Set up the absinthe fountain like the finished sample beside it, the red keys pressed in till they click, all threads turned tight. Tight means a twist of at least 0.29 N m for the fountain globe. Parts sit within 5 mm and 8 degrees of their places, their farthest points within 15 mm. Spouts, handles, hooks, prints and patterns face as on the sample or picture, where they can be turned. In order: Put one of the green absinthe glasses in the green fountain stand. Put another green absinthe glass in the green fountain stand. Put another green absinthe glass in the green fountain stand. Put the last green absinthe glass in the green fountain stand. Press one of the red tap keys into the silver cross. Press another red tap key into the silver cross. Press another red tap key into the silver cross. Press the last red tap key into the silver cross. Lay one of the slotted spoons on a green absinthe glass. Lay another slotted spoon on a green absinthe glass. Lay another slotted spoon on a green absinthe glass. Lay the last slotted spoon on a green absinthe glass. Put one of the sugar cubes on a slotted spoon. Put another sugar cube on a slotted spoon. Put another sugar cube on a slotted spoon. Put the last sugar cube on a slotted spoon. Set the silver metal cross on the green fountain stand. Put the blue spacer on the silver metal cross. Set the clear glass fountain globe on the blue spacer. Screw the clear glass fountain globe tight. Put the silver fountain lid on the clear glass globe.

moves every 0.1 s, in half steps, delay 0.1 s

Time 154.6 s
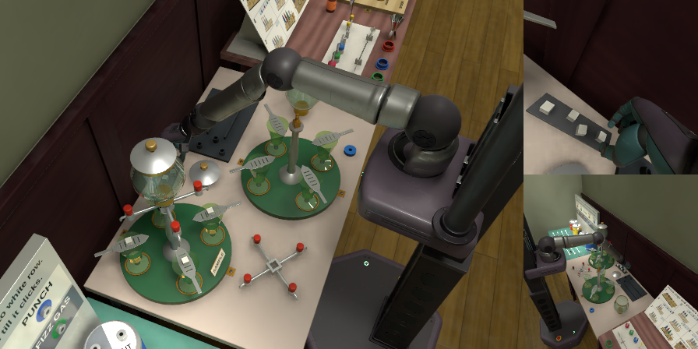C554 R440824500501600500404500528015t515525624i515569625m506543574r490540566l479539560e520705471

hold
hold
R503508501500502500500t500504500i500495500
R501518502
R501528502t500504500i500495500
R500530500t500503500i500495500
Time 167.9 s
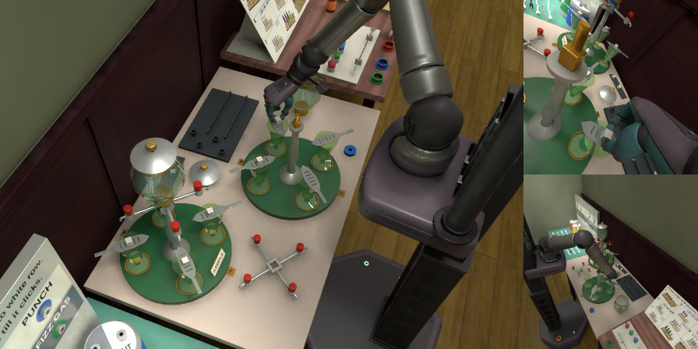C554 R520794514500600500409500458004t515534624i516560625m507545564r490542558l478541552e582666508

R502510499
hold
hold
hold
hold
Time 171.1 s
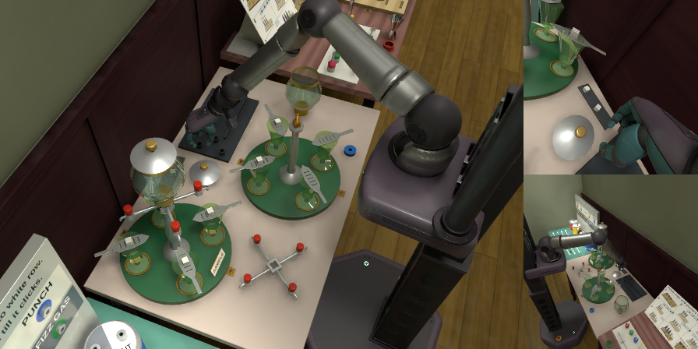C554 R460809498500600499402500481016t515525624i515568625m506544574r490540566l478539559e538687493

R399566454501514502500
R417566462501512502500
R443554472
R469534484
hold
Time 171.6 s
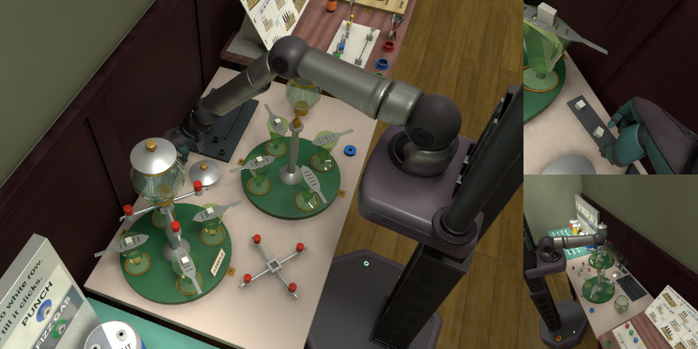C554 R442821490501600499401500489016t515525624i515568625m506544574r490540566l478539559e523704477

R497502499501502502500
hold
hold
hold
R503510501500498500500t500504500i500495500
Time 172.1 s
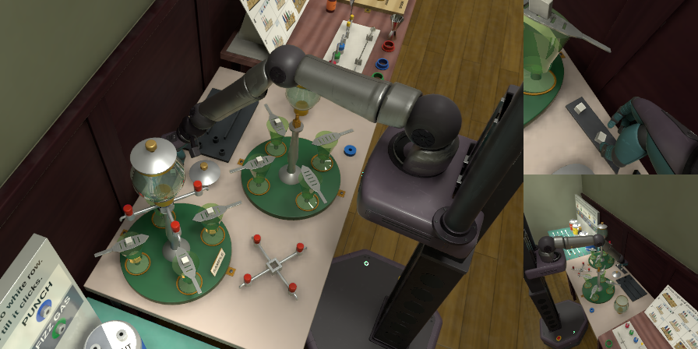C554 R439824489500600500400500491016t515525624i515568625m506544574r490540566l478539559e522707476

R504520500
R504530500t500504500i500495500
R504530500t500504500i500495500
R502522499i500495500
R502512499t500503500i501494500
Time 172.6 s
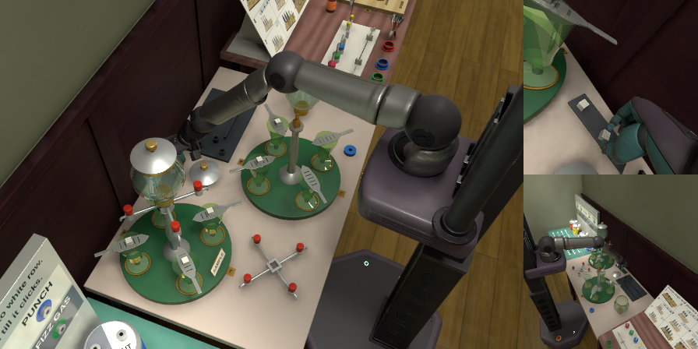C554 R439829489500600500401500490007t515531624i515562626m506544574r490540566l478539559e523711475

Rt500504500i501494500
Rt500502499i500497499
Rt501506498i501494497m500500498r500500498l501500498
Rt501507498i501493497m500500497r500500497
Rt501508498i501493498l501500497
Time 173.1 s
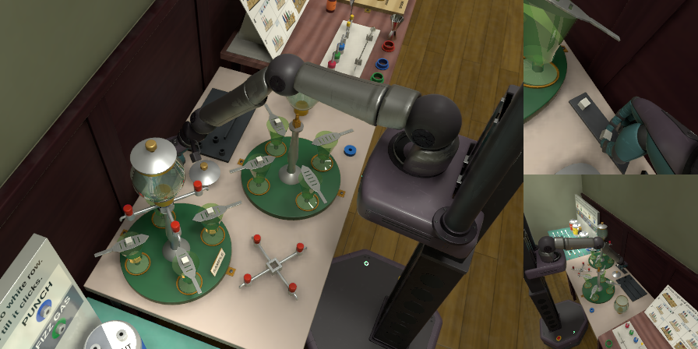C554 R439830489500600500400500490005t515531624i516559625m506544573r490540565l479539558e523713475

Rm500500497r500500497
R506494501m500500497r500500497l500500498
R511478503500498500500m500500497l500500498
R523456507500494500500m500500497r500500497l500501498
R549432514500490500500
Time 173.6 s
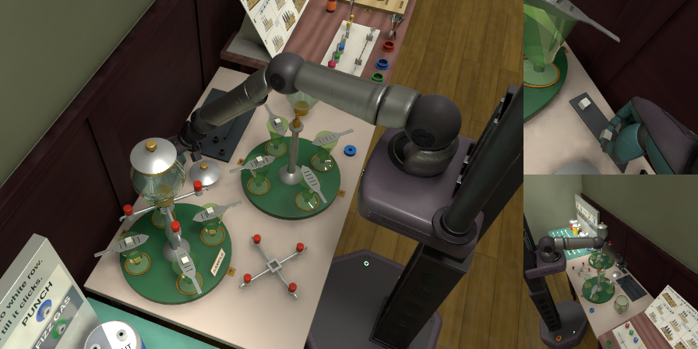C554 R439828489500600500401500489005t515532624i516559626m506544569r490540561l479539555e523712475

R576418521500486500500m500500497r500501498l500501498e547396568
R600412525500484500500e566388579
R613414527500482500500e580392580
R618418528500480500500m500500498r500501499l500501499e590402576
R621422528500480500500e592408565
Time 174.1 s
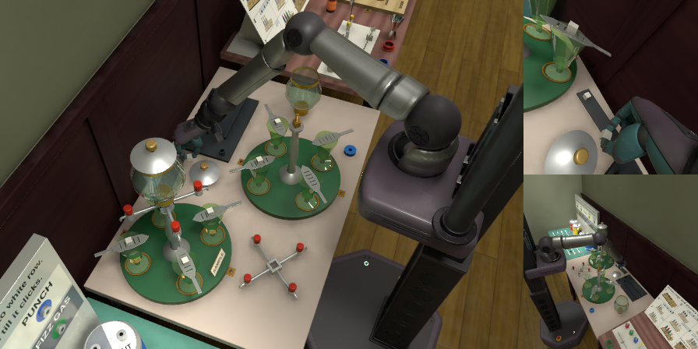C554 R455813493500600501402500480005t515532624i516559626m506544566r490541558l478541553e532693488

R624426529500482500500
R627428530499482498500
R629432530499484498500
R631438529497484499500
R633444528497486499500
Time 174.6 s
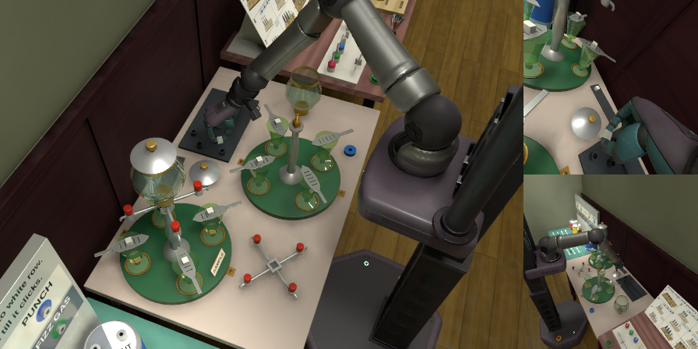C554 R479799499500600501405500469005t515532624i516559626m506545564r490542558l478542552e551676500

R636450529499488498500
R638458530500490500500e597444515
R639464527e596450511
R641470526500494500500e597456508
R641476523
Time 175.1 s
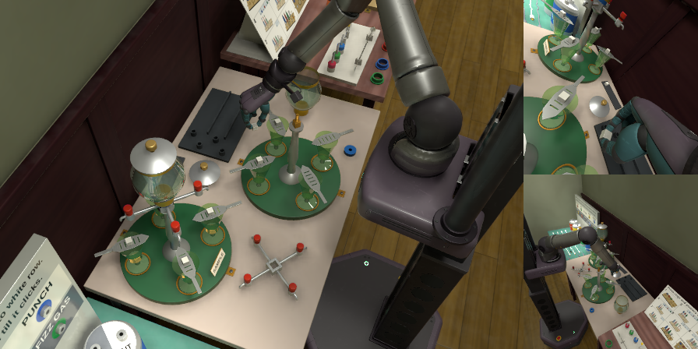C554 R505790505499600500407500462005t515532624i516559626m506545564r490542558l478542552e572664505

R644482519
R644490512499498498500
R645494502
R645498490499498498500
R640502475499498498500
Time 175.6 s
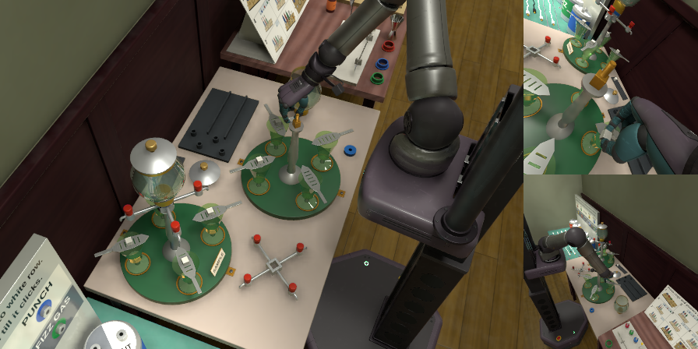C554 R530788508500600500408500460005t515532624i516559626m506545564r490542557l478542552e592658506

R631510461500496500500e589490487
R608524454500496500500e573508497
R581534457500494500500e557522505
R549530469
R524520483
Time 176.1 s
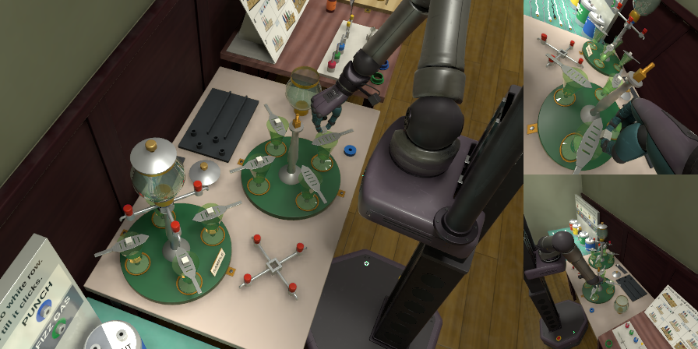C554 R555791501499600500409500458005t515532624i516559626m506545564r490542558l478542552e610658505

hold
hold
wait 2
R501506497500502500500
R501512497
R501516497
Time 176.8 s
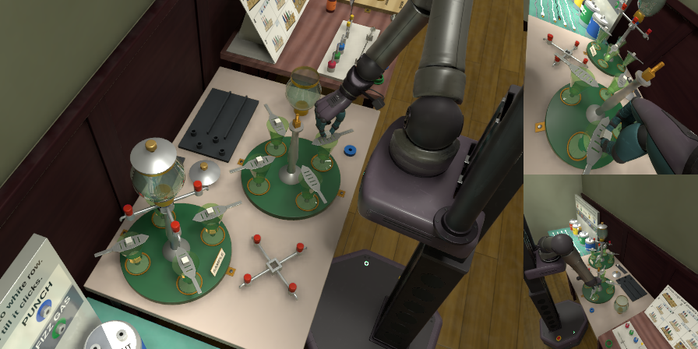C554 R557793500500600500410500457005t515532624i516559626m506545564r490542557l478542552e612660506

R501514497
R501510497
hold
hold
hold
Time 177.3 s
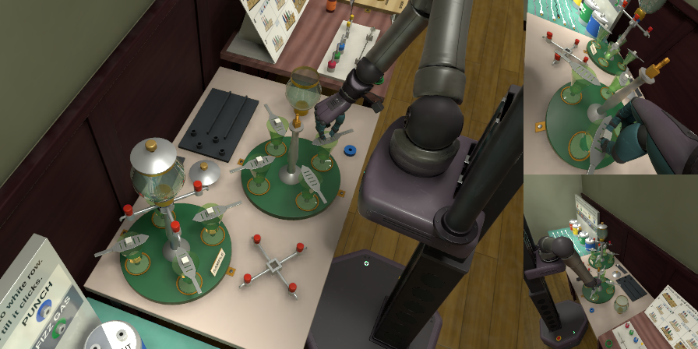C554 R557796500500600500409500458005t515532624i516559626m506545564r490542558l478542552e613663507

Rt501506499i501495499r500501500
Rt500502500i500498500r500501500
Rt500499500i500501500r500499500
Rt500497500i500503500r500499500
Rt500495499i499505499
Rt500492500i499510499m500501503r500500503l500499501
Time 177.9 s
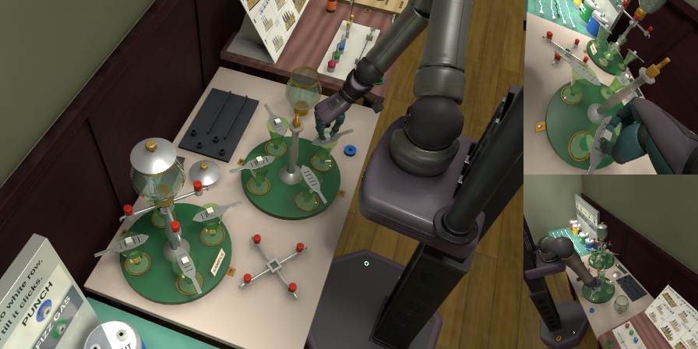C554 R557796500500600500409500458008t515530624i516561626m506545564r490541558l478542552e613663507

Rt500496500i499507499m500500504r500500504l501497503
Ri500504500m500500505r500499503l500499503
R498494501t500501500m500501504r500500502
R491470505500502500500m500498504r500500502l500500502
R479444511m500499504r500500502
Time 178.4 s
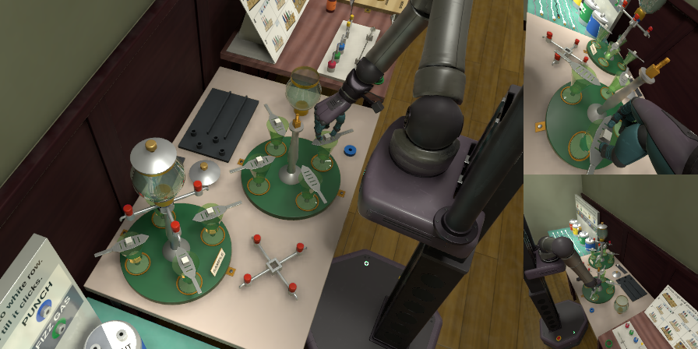C554 R557796500500600500409500458017t515525624i515569625m506545570r490541562l478540555e613663507

R445432525m500499504r500500502
R411436539499502498500r500500502l501500502
R379454544r500500502
R362472539r500500502e390494500
R352492523l500500502e391514506
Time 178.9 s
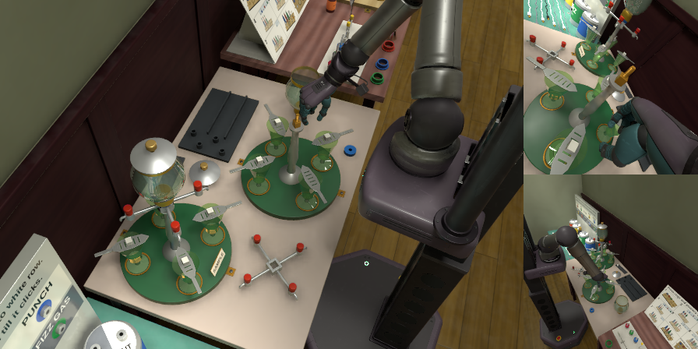C554 R543785506501600500409501459016t515525624i515569625m507543574r490541565l479539558e603654503

R349506507e390528509
R350520489e395538509
R352530474499504503500e395546506
R358538461498506501500e399552504
R361544454498510501500e398556499
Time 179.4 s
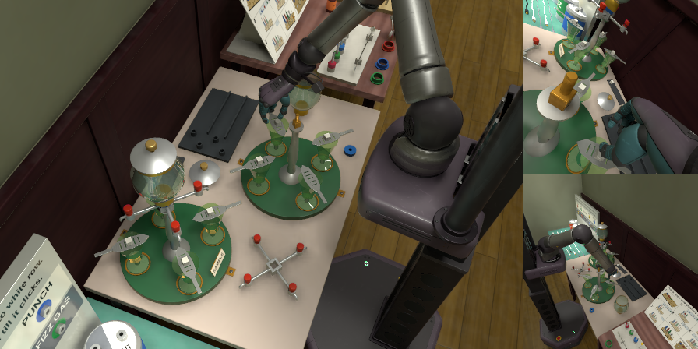C554 R514788507501600499408500460016t515525624i515569625m507544574r490541566l479539560e581659505

R364548448497512499500
R366550444494516499500
R369552440494520499500
R371552439493524500500
R371552439492528498500
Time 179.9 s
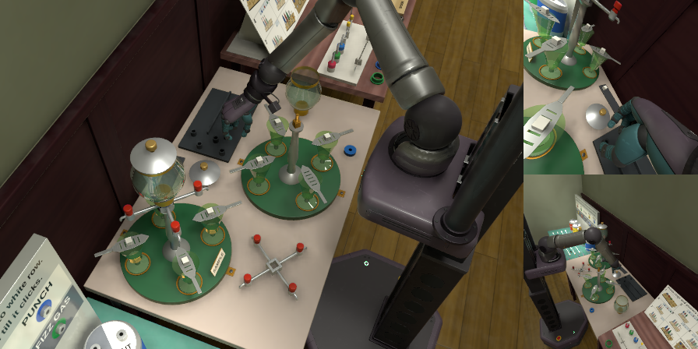C554 R490796498502600496405500468016t515525624i515569625m507544574r490541566l479539560e560670503

R371552439490530499500
R371552439490532499500
R372554438490534499500
R375556439488536500500
R375556439488538500500
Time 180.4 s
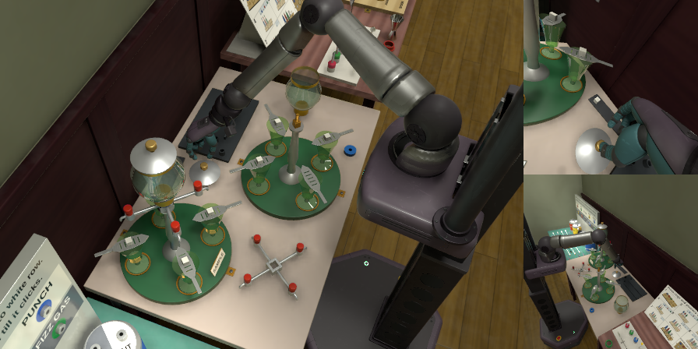C554 R462808485502599488401501489016t515525624i515569625m507544574r490541566l479539560e541684495

R379558441487538501500
R383560443488538503500
R399562452489534502500
R419560461492528503500
R449544475495520503500
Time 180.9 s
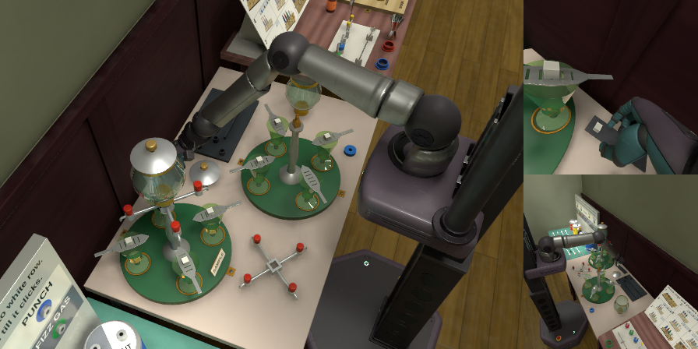C554 R439820474498598480401501514016t515525624i515569625m507544574r490541566l479539560e524699478

hold
hold
hold
R503500501500500500500
R503498501
